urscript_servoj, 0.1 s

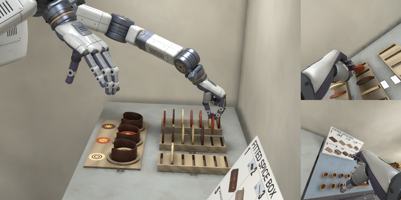R joints 74 46 -53 108 -124 95 -132, 587 -215 1217, 0 0 -100, 100 0 0, 96, tips 15 -12 123, 21 106 124, 4 106 125, -13 107 122, -28 104 102. L joints 56 51 -68 68 44 -50 50, 672 444 928, 0 0 -100, -93 -38 0, 2, tips 15 -37 124, 23 -54 125, 7 -54 125, -9 -40 60, -21 -39 54. Torso joints 820. Base. Camera 1106 -1005 1511, -40 85 -33, 90 44 2
servoj([1.2946, 0.8033, -0.9222, 1.8793, -2.1611, 1.6510, -2.2964]) # right
rq_move(0) # right
set_thumb([0.015, -0.012, 0.123]) # right
set_index([0.021, 0.106, 0.124]) # right
set_middle([0.004, 0.106, 0.125]) # right
set_ring([-0.013, 0.107, 0.122]) # right
set_little([-0.028, 0.104, 0.102]) # right
servoj([0.9760, 0.8895, -1.1843, 1.1834, 0.7685, -0.8720, 0.8750]) # left
rq_move(249) # left
set_thumb([0.015, -0.037, 0.124]) # left
set_index([0.023, -0.054, 0.125]) # left
set_middle([0.007, -0.054, 0.125]) # left
set_ring([-0.009, -0.040, 0.060]) # left
set_little([-0.021, -0.039, 0.054]) # left
set_torso([0.820])
set_base([0.000, 0.000, 0.0000])

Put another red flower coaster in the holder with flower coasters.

servoj([1.2953, 0.8035, -0.9219, 1.8817, -2.1610, 1.6529, -2.2949]) # right
servoj([0.9268, 1.0284, -1.1563, 1.4788, 0.6141, -0.9357, 1.0708]) # left
rq_move(255) # left
set_thumb([0.016, -0.050, 0.119]) # left
set_index([0.022, -0.047, 0.122]) # left
set_middle([0.006, -0.049, 0.122]) # left
set_ring([-0.009, -0.040, 0.059]) # left
set_little([-0.021, -0.040, 0.053]) # left
